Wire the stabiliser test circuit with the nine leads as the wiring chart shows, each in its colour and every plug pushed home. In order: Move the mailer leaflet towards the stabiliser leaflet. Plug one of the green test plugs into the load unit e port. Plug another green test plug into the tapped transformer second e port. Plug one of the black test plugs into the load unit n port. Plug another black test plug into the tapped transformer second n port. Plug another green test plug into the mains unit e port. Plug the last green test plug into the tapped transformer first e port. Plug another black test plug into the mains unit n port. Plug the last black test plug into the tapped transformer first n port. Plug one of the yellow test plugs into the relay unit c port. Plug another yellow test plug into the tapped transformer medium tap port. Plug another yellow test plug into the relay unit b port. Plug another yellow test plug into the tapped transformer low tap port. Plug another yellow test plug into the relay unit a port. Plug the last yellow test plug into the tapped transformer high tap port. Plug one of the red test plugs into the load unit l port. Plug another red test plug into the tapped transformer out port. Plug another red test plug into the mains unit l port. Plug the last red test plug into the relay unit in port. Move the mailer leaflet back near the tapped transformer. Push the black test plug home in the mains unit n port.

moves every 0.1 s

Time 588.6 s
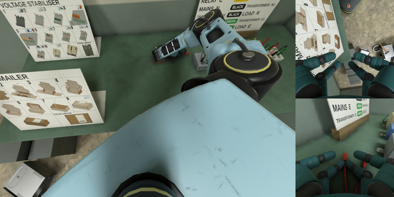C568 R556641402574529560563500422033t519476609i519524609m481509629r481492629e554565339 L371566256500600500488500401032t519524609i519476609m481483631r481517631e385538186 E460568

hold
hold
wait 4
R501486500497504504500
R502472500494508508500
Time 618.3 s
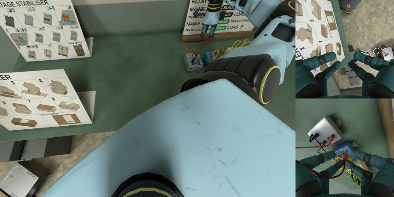C568 R582610387521596485547504588033t519476609i519524609m481508628r481491630e592550321 L371565256500600500488500401032t519524609i519476609m481483631r481517631e385538186 E460568

R535535484
R518529491
R508517496
R502507498500499499500
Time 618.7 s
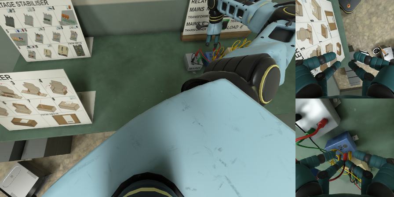C568 R593619382533592480541505591033t519476609i519524609m481508628r481491630e593551321 L371565257500600500488500401032t519524609i519476609m481483631r481517631e385538186 E460568

hold
hold
hold
hold
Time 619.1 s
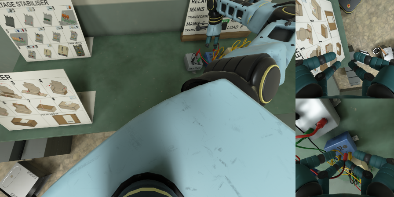C568 R594620382534592480540505591033t519476609i519524609m481508628r481491630e593551321 L371565257500600500488500401032t519524609i519476609m481483631r481517631e385538186 E460568

hold
hold
hold
hold
